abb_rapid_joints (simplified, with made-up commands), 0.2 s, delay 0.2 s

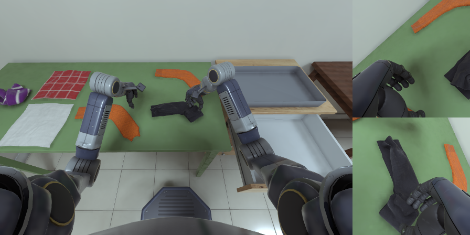R joints 17 43 -38 87 35 -96 -14, 518 -92 888, -15 -14 -98, 70 68 -21, 37, tips 15 21 124, 21 73 125, 4 73 125, -13 73 121, -28 75 109. L joints 34 36 -43 100 17 -89 16, 544 209 903, -1 0 -100, -100 0 1, 53, tips 15 -13 125, 21 -81 126, 4 -81 125, -13 -81 122, -27 -83 109. Torso joints 562. Base. Head 0 56. Camera 105 0 1411, 56 0 -83, 0 -100 0
T_ROB_R: MoveAbsJ [16.7,42.7,-37.8,87.0,35.3,-95.6,-13.9], v10, fine, tool0;
T_ROB_R: g_MoveTo 37.0;
T_ROB_R: Set_thumb [15.0,20.7,124.1];
T_ROB_R: Set_index [21.0,72.8,125.1];
T_ROB_R: Set_middle [4.4,72.5,124.9];
T_ROB_R: Set_ring [-12.7,72.9,121.4];
T_ROB_R: Set_little [-27.6,75.1,109.3];
T_ROB_L: MoveAbsJ [34.4,35.7,-43.1,99.7,17.0,-88.6,16.3], v10, fine, tool0;
T_ROB_L: g_MoveTo 52.5;
T_ROB_L: Set_thumb [15.1,-13.2,124.6];
T_ROB_L: Set_index [20.5,-80.8,125.7];
T_ROB_L: Set_middle [4.3,-80.7,125.3];
T_ROB_L: Set_ring [-12.6,-81.0,121.5];
T_ROB_L: Set_little [-27.5,-82.6,109.4];
Set_torso [562.5];
Set_base [0.0,0.0,0.0];
Set_head [-0.1,56.0];

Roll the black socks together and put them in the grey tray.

T_ROB_R: MoveAbsJ [17.8,40.3,-37.5,89.1,34.2,-92.9,-13.8], v50, fine, tool0;
T_ROB_R: g_MoveTo 49.2;
T_ROB_R: Set_thumb [15.0,11.7,124.1];
T_ROB_R: Set_index [21.0,81.8,125.1];
T_ROB_R: Set_middle [4.4,82.0,124.9];
T_ROB_R: Set_ring [-12.7,82.0,121.3];
T_ROB_R: Set_little [-27.6,84.6,109.3];
T_ROB_L: MoveAbsJ [34.4,35.7,-43.2,99.7,17.0,-88.6,16.3], v10, fine, tool0;
T_ROB_L: g_MoveTo 52.8;
T_ROB_L: Set_thumb [15.1,-12.9,124.7];
T_ROB_L: Set_index [21.0,-80.5,125.4];
T_ROB_L: Set_middle [4.4,-80.9,125.4];
T_ROB_L: Set_ring [-12.6,-81.2,121.6];
T_ROB_L: Set_little [-27.4,-82.8,109.4];
Set_base [-0.1,-0.2,0.0];
